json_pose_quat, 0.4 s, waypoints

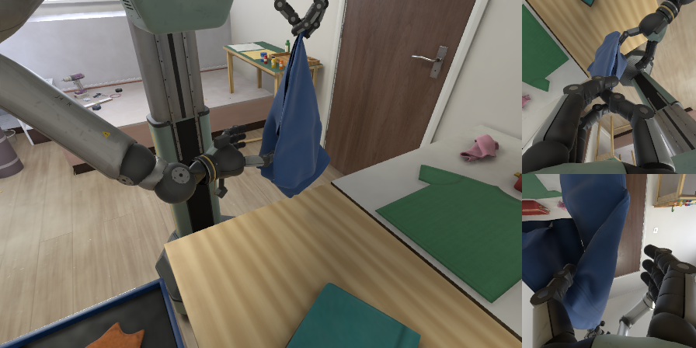R 436 -17 251, -21 97 -9, -98 -21 -1, 100, tips 0 -60 146, 23 58 147, 0 58 147, -23 58 147. L 477 49 504, 1 0 -100, -71 -70 -1, 0, tips 0 -3 140, 23 4 141, 0 -17 149, -23 4 142. Base. Camera 910 -364 594, -65 48 -59, 60 80 0
{"right": {"position": [0.436, -0.017, 0.251], "rotation": [0.425, -0.576, 0.462, 0.524], "gripper": 0.100, "thumb": [0.000, -0.060, 0.146], "index": [0.023, 0.058, 0.147], "middle": [0.000, 0.058, 0.147], "ring": [-0.023, 0.058, 0.147]}, "left": {"position": [0.477, 0.049, 0.504], "rotation": [0.001, -0.923, 0.386, -0.003], "gripper": 0.000, "thumb": [0.000, -0.003, 0.140], "index": [0.023, 0.004, 0.141], "middle": [0.000, -0.017, 0.149], "ring": [-0.023, 0.004, 0.142]}, "base": [0.000, 0.000, 0.000]}

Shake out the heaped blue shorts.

{"left": {"thumb": [0.000, -0.014, 0.134], "index": [0.023, 0.003, 0.141], "middle": [0.000, 0.006, 0.140]}}
